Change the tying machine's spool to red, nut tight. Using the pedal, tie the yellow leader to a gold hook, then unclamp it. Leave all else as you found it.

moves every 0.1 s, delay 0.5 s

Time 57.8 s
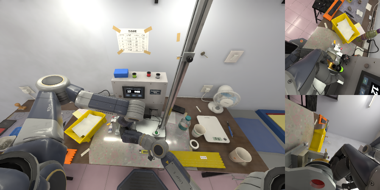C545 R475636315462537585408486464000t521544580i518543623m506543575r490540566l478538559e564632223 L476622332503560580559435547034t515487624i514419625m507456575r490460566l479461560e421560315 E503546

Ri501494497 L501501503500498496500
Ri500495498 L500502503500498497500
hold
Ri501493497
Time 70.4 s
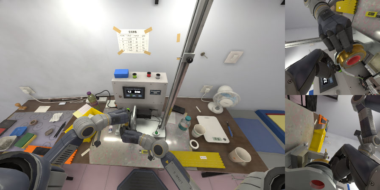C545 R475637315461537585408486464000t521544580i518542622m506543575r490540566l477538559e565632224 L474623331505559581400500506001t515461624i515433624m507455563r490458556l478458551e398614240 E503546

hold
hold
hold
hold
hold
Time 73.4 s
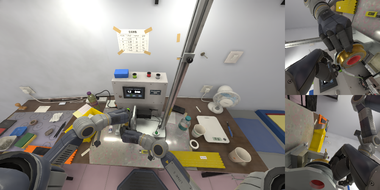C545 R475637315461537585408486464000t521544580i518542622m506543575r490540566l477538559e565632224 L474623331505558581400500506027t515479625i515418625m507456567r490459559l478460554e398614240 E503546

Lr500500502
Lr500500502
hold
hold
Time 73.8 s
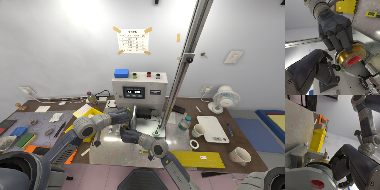C545 R475637315461537585408486464000t521544580i518542622m506543575r490540566l477538559e565632224 L474623331505558581400500506040t515491625i515415625m507456574r490460563l478461559e398614240 E503546

hold
hold
hold
L502501503
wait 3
L501502503500503504500
L502502503500508511500
L502501503500511515500
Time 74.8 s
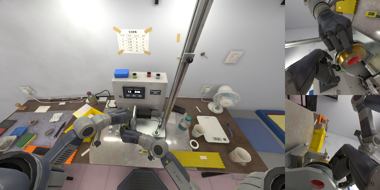C545 R475637315461537585408486464000t521544580i518542622m506543575r490540566l477538559e565632224 L474623331505558581400500506040t515491625i515415625m507457574r490460566l478461560e398614240 E503546

L502501503500512516500
L502501503501512516500
L503501503501513517500
L503501503501513519500
L502502503501514520500
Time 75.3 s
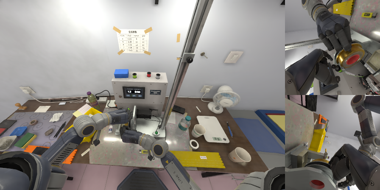C545 R475637315462537585408486464000t521544580i518542622m506543575r490540566l477538559e565632224 L474623331505559581401492511040t515491625i515415625m507457574r490460566l478461560e396612244 E503546

L500502503499495493500
L499503503498489485500
hold
hold
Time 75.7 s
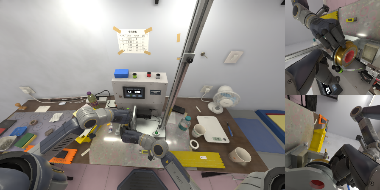C545 R475637315462537585408486464000t521544580i518542622m506543575r490540566l477538559e565632224 L475623331506559581410468529040t515491625i515415625m507457574r490460566l478461560e390603259 E503546

hold
L502502503499499499500t500508500i500491500
L501501503499498497500t500515500i500481500
L501501503500497497500i501480499
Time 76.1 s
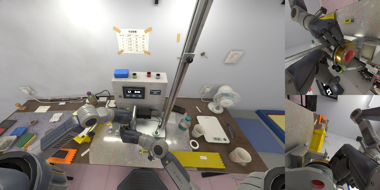C545 R475637315462537585408486464000t521544580i518543622m506543575r490540566l477538559e565632224 L474622331506559581411467530039t515491625i515416625m507457574r490460566l478461560e390603260 E503546

L501502502500497497500i501483497
L504503502499498497500i501484496
L505502502499499497500i501483495
L506502502499498497500i500483494
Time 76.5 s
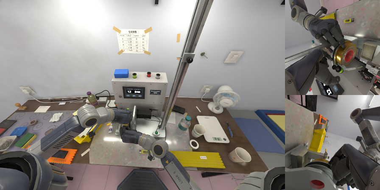C545 R475637315461537585408486464000t521544580i518542622m506543575r490540566l477538559e565632224 L475622331506559581410468530042t515493625i515414625m507457574r490460566l478461560e390603260 E503546

L506502502499498496500i500482494
L506502502499498496500i499480493
Li498479493
Li498479492
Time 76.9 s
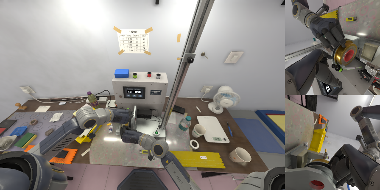C545 R475637315462537585408486464000t521544580i518541622m506543575r490540566l477538559e565632224 L474622332505558581408472526059t515506625i515406627m507457574r490460566l478461560e391605257 E503546

Li497478492
Li496478492
L502501503500500500500i496477492
L503501503i496477491
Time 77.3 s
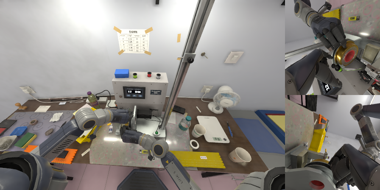C545 R476637315462537585408486464000t521544580i518541622m506543575r490540566l477538559e566632224 L474622332505558581406476523060t515506625i517406627m507457574r490460566l478461560e392607254 E503546

Li496479491
hold
Li496480491
hold
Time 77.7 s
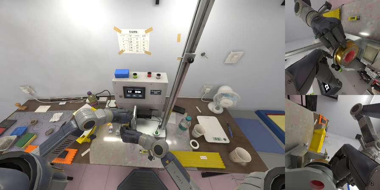C545 R476637315462537585408486464000t521544580i518541622m506543575r490540566l477538559e566632224 L474622332505558581406476523060t515506625i517404626m507457574r490460566l478461560e392607254 E503546

hold
Li496480491
L508500501
hold
L508500501
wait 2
L509500501499503502500i495480491
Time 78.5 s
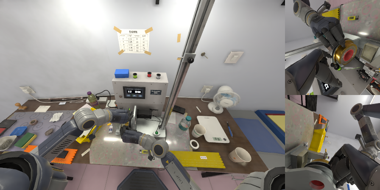C545 R476637315462537585408486464000t521544580i518541622m506543575r490540566l477538559e566632224 L473622332504558581406475522062t515506625i515401626m507457574r490460566l478461560e392606253 E503546

L511501501500508509500
L512501500500512514500
L501501503499498497500i498478491
hold
Li501479491
Li502496499
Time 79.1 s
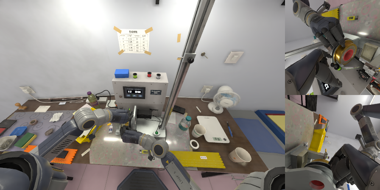C545 R476637315462537585408486464000t521544580i518541622m506543575r490540566l477538559e566632224 L473622332503558581407473523062t515506625i515401626m507457574r490460566l478461560e392606255 E503546

Li503514507
L500502503500499500500t500506498i502510505
L500501503500498499500i501507503
L501501503499498497500t500505499i501502501
